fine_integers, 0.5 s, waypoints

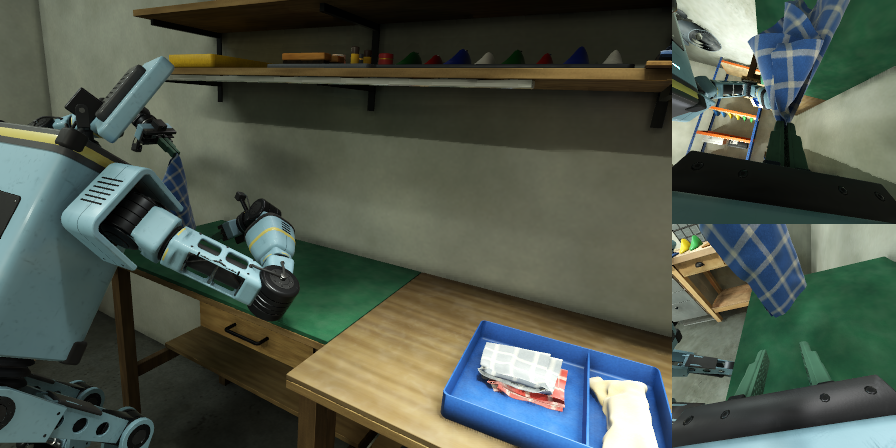R 445 -128 103, -1 87 -50, 100 0 0, 44. L 443 49 344, -1 -85 -53, 100 -1 0, 3. Base. Camera -477 -1053 513, 84 47 -27, 50 -86 5
44547,-12785,10275,-15807,-15859,-9079,4361,44348,4865,34392,16187,16042,-8895,280,0,0,0

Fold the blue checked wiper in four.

44547,-12783,10276,-15807,-15858,-9079,4361,45363,2971,33616,17721,14229,-9311,0,1,18,6
